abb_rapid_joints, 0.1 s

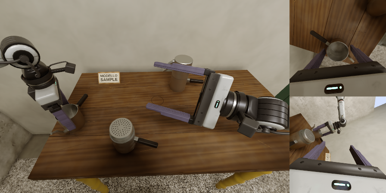R joints 80 70 -99 133 -132 -12 146, 403 -27 238, 34 94 0, 46 -17 87, 106. L joints 117 57 -123 110 -80 76 -12, 431 294 65, 0 0 -100, -86 -51 0, 106. Torso joints 318. Base. Camera 150 0 468, 69 0 -73, 0 -100 0
T_ROB_R: MoveAbsJ [80.3,70.5,-98.6,133.4,-132.0,-11.7,146.3], vmax, fine, tool0;
T_ROB_R: g_MoveTo 105.6;
T_ROB_L: MoveAbsJ [116.5,57.5,-123.2,109.9,-80.4,75.8,-11.9], vmax, fine, tool0;
T_ROB_L: g_MoveTo 106.2;
Set_torso [318.4];
Set_base [0.0,0.0,0.0];

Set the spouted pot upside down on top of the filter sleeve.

T_ROB_L: MoveAbsJ [116.5,57.5,-123.2,110.0,-80.5,75.7,-11.8], vmax, fine, tool0;
T_ROB_L: g_MoveTo 66.2;
Set_base [-0.2,0.0,0.0];
